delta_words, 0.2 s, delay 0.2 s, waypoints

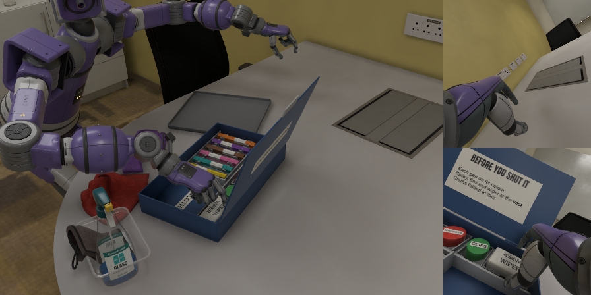R -59 772 893, 31 95 2, 83 -26 -49, 46, tips 15 5 124, 15 87 125, 6 45 63, -10 43 56. L 222 679 1633, 40 92 -2, -92 40 6, 27, tips 15 -18 125, 15 -76 126, 6 -44 74, -10 -40 66. Base. Camera 847, -2 56 83, 100 4 0

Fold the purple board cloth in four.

R left 13 up 40 away 2 tipaway 0 close 11t500503501i500498501m500499510r500497510 L up 1 away 1t500500500i500500500m500500499r500500500 B500500500
